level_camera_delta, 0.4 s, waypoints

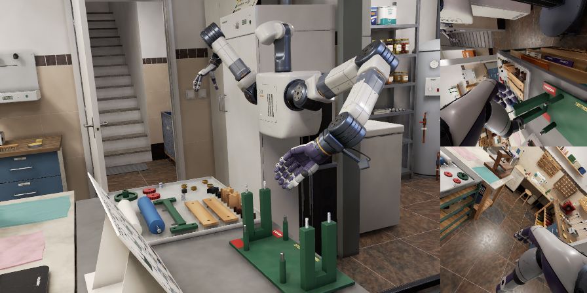R -82 121 2204, 0 100 0, -93 0 -36, 96, tips 15 -12 123, 21 106 124, 4 106 125, -13 107 122, -28 104 102. L 166 333 1036, -73 66 -18, 10 -15 -98, 36, tips 15 -22 124, 21 -73 126, 4 -72 125, -13 -73 122, -28 -75 109. Base. Camera 501, -1 20 98, 100 6 0

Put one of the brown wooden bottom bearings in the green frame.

R500500500 L483498531506448488499t500500500i500500500m500500500l500500500 B500500500
